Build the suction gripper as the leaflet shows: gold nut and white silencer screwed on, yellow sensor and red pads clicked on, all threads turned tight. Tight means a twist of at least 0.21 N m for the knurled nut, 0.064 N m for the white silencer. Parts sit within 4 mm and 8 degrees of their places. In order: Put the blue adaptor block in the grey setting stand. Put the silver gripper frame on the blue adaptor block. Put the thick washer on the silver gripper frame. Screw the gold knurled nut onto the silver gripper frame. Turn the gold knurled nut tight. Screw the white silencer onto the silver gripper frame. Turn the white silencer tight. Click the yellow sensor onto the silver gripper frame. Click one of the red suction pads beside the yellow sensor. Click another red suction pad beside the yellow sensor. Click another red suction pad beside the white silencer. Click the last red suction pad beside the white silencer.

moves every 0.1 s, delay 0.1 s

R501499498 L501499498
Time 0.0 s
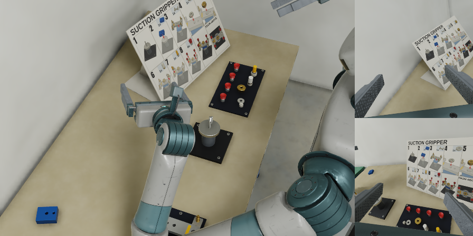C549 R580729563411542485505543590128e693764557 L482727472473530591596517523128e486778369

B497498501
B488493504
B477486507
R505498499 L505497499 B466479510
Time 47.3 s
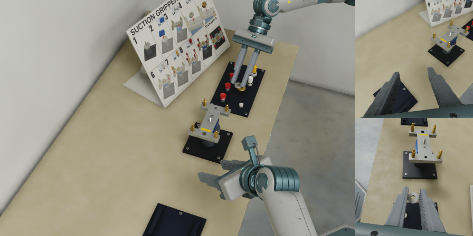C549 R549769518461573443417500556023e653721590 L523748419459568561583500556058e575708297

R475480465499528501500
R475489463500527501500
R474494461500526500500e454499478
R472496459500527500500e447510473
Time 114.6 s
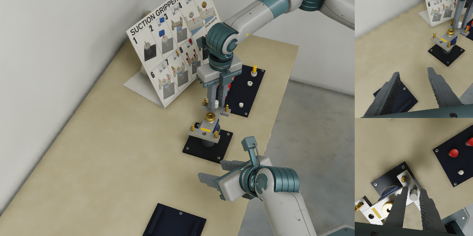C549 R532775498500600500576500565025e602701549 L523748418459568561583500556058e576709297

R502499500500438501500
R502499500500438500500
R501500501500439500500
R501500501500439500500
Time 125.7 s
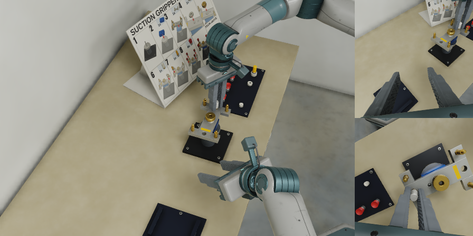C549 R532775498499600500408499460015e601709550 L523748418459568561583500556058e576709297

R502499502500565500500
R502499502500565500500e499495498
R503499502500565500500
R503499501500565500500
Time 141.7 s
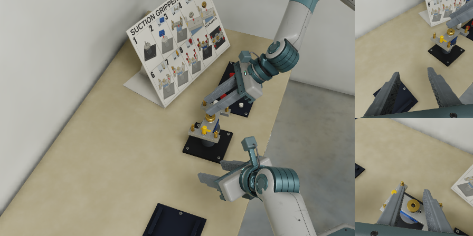C549 R526759489429570495494501600039e617690563 L523748419459568561583500556058e575709297

R522500563500502500500e546507541
R522502562500502501500e547508537
R520510558500503501500
R519520552
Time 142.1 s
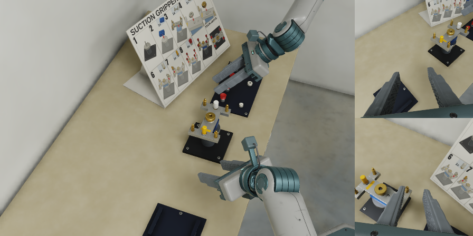C549 R533760511428570497497500600039e634693577 L523748418459568561583500556058e576709296

R515534545500502500500
R513545538500502500500e522533519
R512553533500502501500e516536514
R510554528500502501500e514536512
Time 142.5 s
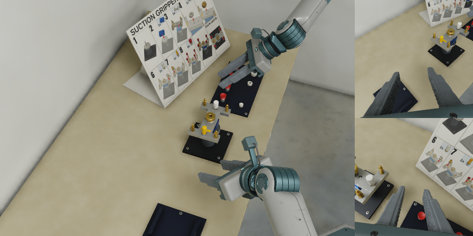C549 R538775525428569499499501600039e644704585 L523748419459568561583500556058e576709297

R509549521e508535507
R506541514e505529505
R504528507500501500500e501520502
R503518503e498511500
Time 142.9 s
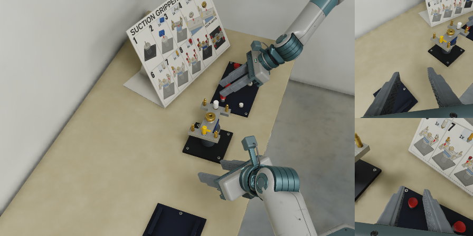C549 R540791532428569500500501600039e647715587 L523748419459568561583500556058e576709297

Re497505499
hold
hold
hold
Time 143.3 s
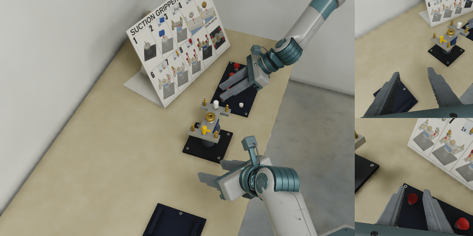C549 R540793532428569500501501600039e646716587 L523748419459568561583500556058e576708297

hold
hold
hold
R500499500
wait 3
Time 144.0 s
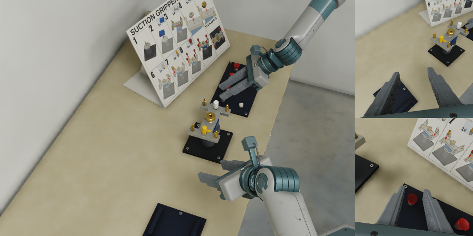C549 R539793532428569500501501600039e646716587 L523748419459568561583500556058e576708297

R501502499
R501506499501500501500
R501511499
R501514500
R501513500
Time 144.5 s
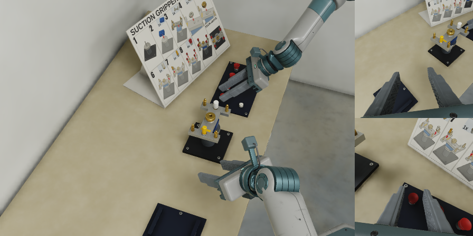C549 R539796531427569501501500600039e645719587 L523748419459568561583500556058e576708297

R501509500
hold
hold
hold
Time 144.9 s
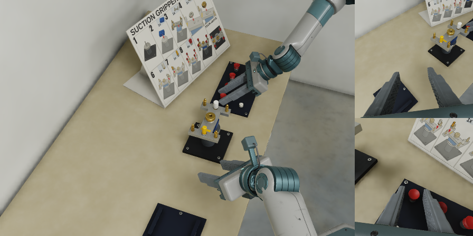C549 R539799531427569501501500600039e645721587 L523748419459568561583500556058e576708297

R501499500500500500462
hold
hold
hold
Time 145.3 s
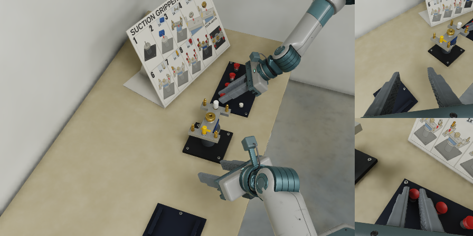C549 R539799531427569501501500600020e645721587 L523748419459568561583500556058e576708297

R501498500
R501494500
R501487499e500490500 Le499500501
R501474499e502481501
R500462497e500474499
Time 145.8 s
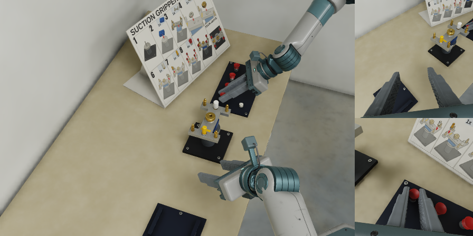C549 R539796531427569501501500600020e646718587 L523748419459568561583500556058e576709297

R498451493500498500500e499467497
R495445487500497500500e496464495
R492443480500495500500e493461492
R489444475500494500500e489463489
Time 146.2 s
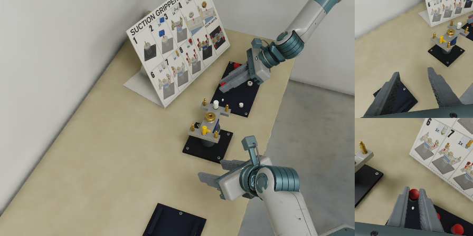C549 R538779528427568499499500600020e645706586 L523748419459568561583500556058e576708297

R485451467500494500500e481466484
R482462460500494500500e473472480
R477477451500494500500e462481474
R474488445500493500500e456489470
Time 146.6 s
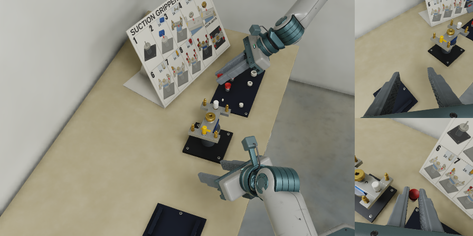C549 R532763516428569494491500600020e636695579 L523748419459568561583500556058e576708297

R472495441500493501500e452496466
R472497439499493501500e453496463
R472498439499493501500
R472499440500494501500
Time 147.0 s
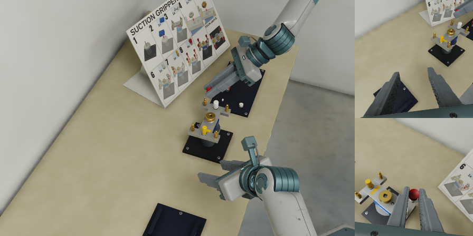C549 R522761495428569488483500598020e620693566 L523748419459568560583500556058e576708297

R476502447500494501500e462504463
R480505457500495501500
R488505472
R494505485
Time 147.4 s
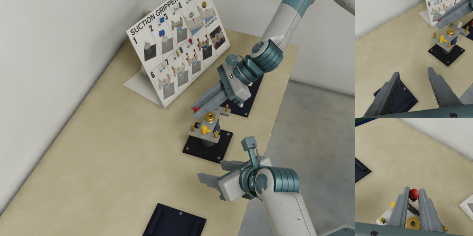C549 R513763476429569483476500597020e608694555 L523748418459568561583500556058e576708297

R499503495
hold
hold
R501499500
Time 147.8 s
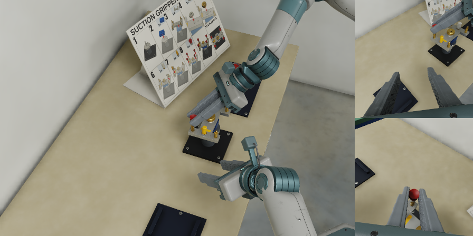C549 R512764474429568482475500597020e607695554 L523748419459568561583500556058e576708297

hold
hold
R501500502
hold
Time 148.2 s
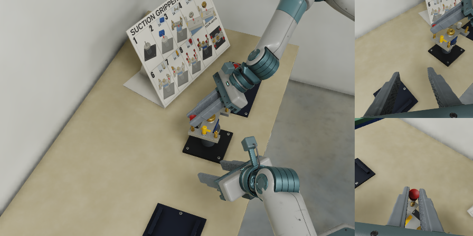C549 R512764474429568482475500597020e607696554 L523748418459568561583500556058e576708297

R501502502
R502503501
R502505501
R502505501
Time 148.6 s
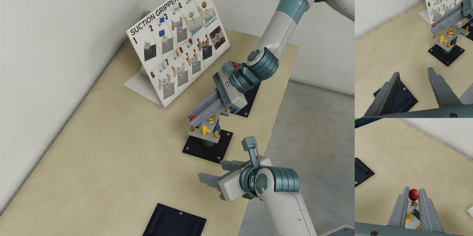C549 R512766474429568482475500597020e607697554 L523748418459568561583500556058e576708297

R501505501
R501505500
hold
hold
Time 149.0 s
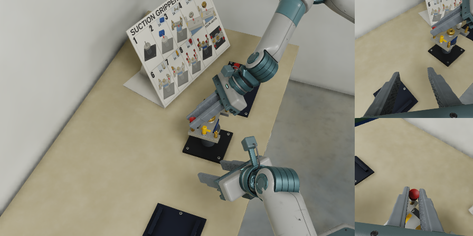C549 R512767474429568482476500597020e606698554 L523748418459568561583500556058e576708297

hold
R502504501
R502508501
R502512501500499499500e497506498
R502515501e497506498
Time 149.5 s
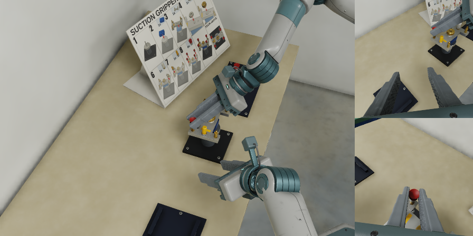C549 R512767474428567482475499597020e606699554 L524748418459568561583500556058e576708297

R501516501e496504496
R501513500e496504496
R502506500e498499497
R502498500e499493496
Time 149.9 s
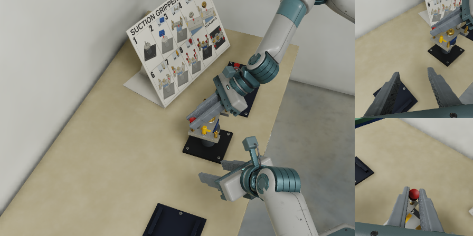C549 R512768474428567482475499597020e606699554 L524748418459568561583500556058e575708297

R502496500
hold
hold
hold
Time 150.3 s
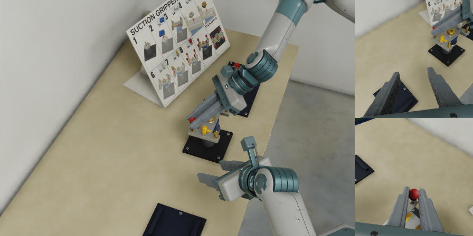C549 R512768474430569482475500597020e607697554 L523748419459568561583500556058e576708297

hold
R501497500499500501510
R501497500499500501511
hold
R502500501500500500500
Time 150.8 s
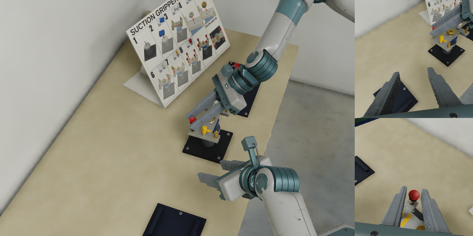C549 R512767474429568482475500597031e607697554 L523748418459568561583500556058e576708297

R502497501
R502491501
R502481501
R503473502500501500507
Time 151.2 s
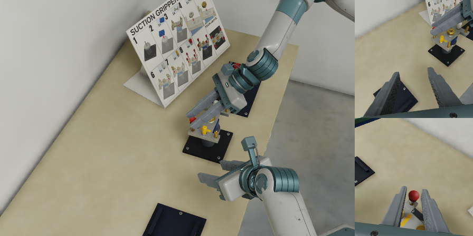C549 R512764474429568482475500597031e607695554 L523748418459568561583500556058e576708297

R506472510e509480503
R510476519500502500500
R516485535500504500500
R522494547500506499500e529497529
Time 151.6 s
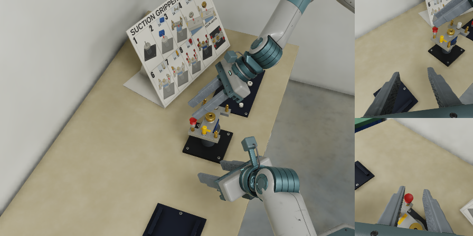C549 R514756480429568484477500597038e613689558 L523748418459568561583500556058e576708297

R526501555500507499500e534502534
R529504558500507499500e537503534
R529505559500507499500e540505535
R529506559500508499500e541507533
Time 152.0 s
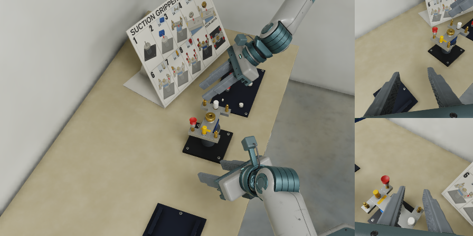C549 R524757500428569490486500599038e626690571 L523748419459568561583500556058e576708297

R528511558500508499500e539511530
R527517555500508499500e538514528
R525527552500507499500e534520525
R524534548500507499500e529525521
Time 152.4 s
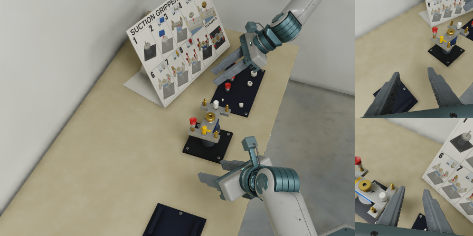C549 R533763520428570496495500600038e641695581 L523748419459568561583500556058e576708296

R523540545500507499500e525529518
R521542543501508500500e524530517
R520544541500507500500e521530513
R519544537500507499500
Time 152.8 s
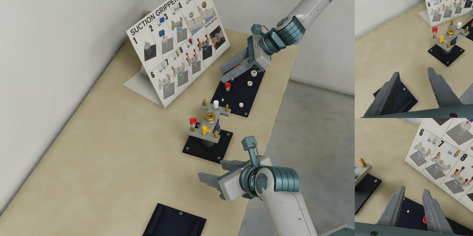C549 R540778536429570503504500600038e650705588 L523748419459568561583500556058e576708297

R515540529500505499500
R511534520500503500500
R506525511
R503515504
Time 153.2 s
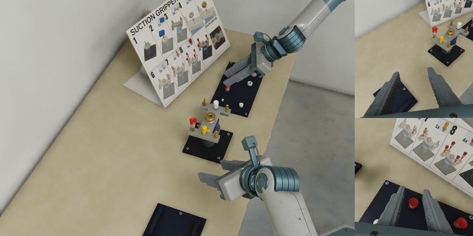C549 R544791545429570506509501600038e655714591 L523748419459568561583500556058e576708297

R501507501
R501502500
hold
hold
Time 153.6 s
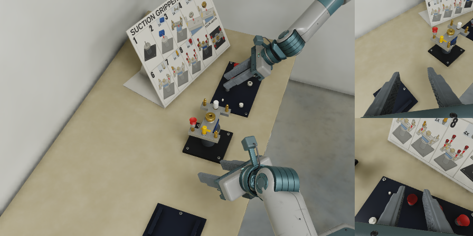C549 R544793545429570506509501600038e655716591 L523748419459568561583500556058e576708297

R501502499
R501506499501501500500e495501499
R502511499
R502513499
R502513499
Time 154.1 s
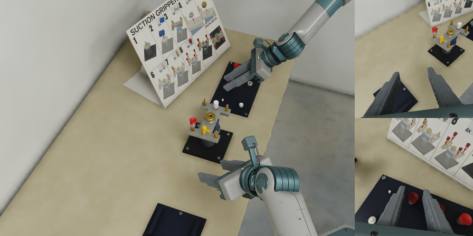C549 R544796545429570507510500600038e654717590 L523748419459568561583500556058e576708297

R501509500
R501504500
hold
hold
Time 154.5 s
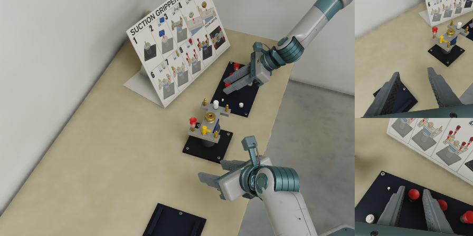C549 R544799545429570507510500600038e654719590 L523748419459568561583500556058e576708297

R501499500500500500462
hold
hold
hold
hold
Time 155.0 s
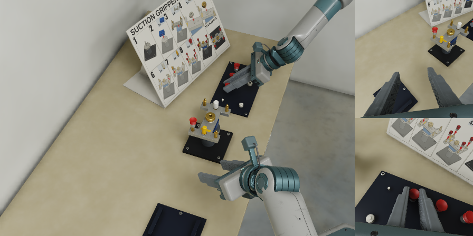C549 R544799545429570507510500600020e654719590 L523748419459568561583500556058e576708297

R501494499
R501487499
R500475498e501485500
R500465496500499500500e502477500
R498457488500498500500e497472497
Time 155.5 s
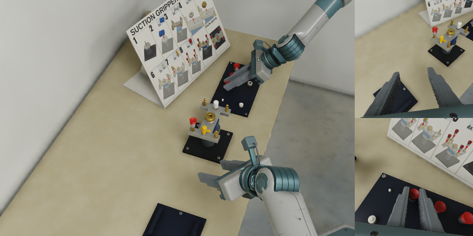C549 R544794544429570507510500600020e654715590 L523748419459568561583500556058e576708297

R497453479500496500500e495470496
R494453467500493500500e486470491
R492453460500492500500e483468489
R491455454500491500500
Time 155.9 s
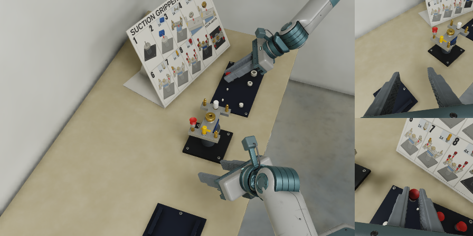C549 R543777536429570503504500600020e651704588 L523748419459568561583500556058e576708297

R491459450500491500500
R490466447500490500500e471475481
R489476443499490500500e466479478
R488486439499490500500e461485475
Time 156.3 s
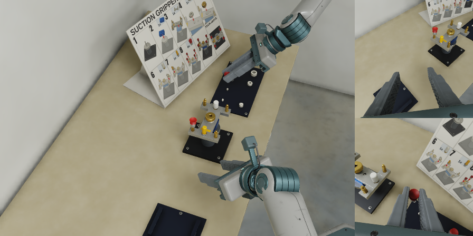C549 R539764518429570495492499600020e641694581 L523748419459568561583500556058e576708297

R488494436500490500500e457492472
R487497434500490500500e456496470
R488498434500490500500e456497467
R488499434499490500500e458499466
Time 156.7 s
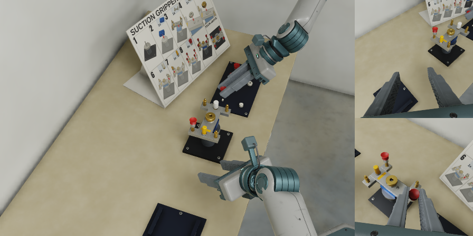C549 R534762495431571486480500598020e626691571 L523748419459568561583500556058e576708297

R489500437499491501500e460499464
R490503445499492501500
R492504456500493501500
R496506472
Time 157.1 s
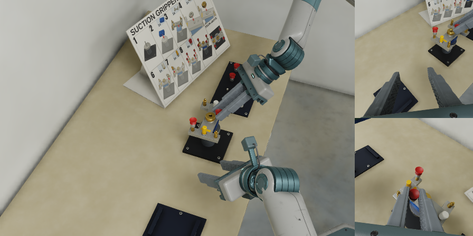C549 R530762473433571479470500595020e613691559 L523748418459568561583500556058e576708297

R499506485
hold
R501501499
hold
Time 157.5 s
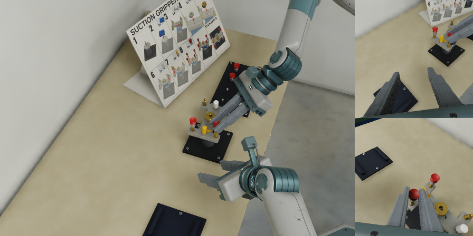C549 R529764467433570477467500595020e610693557 L523748419459568561583500556058e576708297

R501499500500499500500
hold
hold
hold
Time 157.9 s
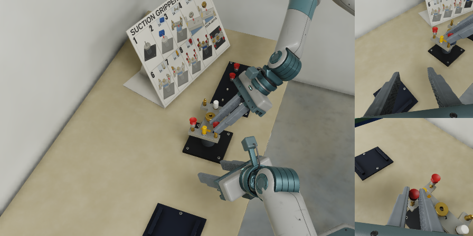C549 R529764467433571477467500594020e610693557 L523748418459568561583500556058e576708297

hold
hold
R502499501
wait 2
R502500501
R502500502
R502501502
R502503502
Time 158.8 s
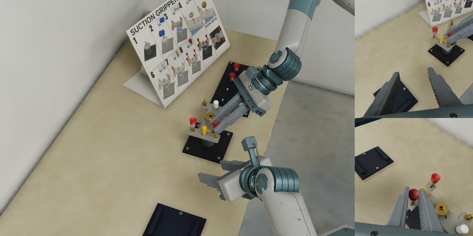C549 R529765468433571477467500594020e611694557 L523748418459568561583500556058e576708297

R502505501
R502505501e498502498
R501505501
R501505501
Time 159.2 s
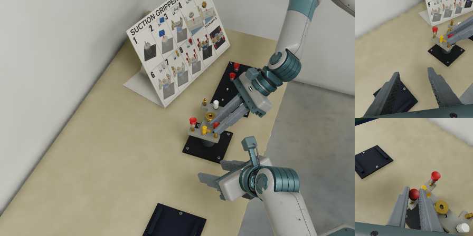C549 R529766468433570476467500594020e610694557 L523748418459568561583500556058e576708297

R501505501
hold
hold
hold
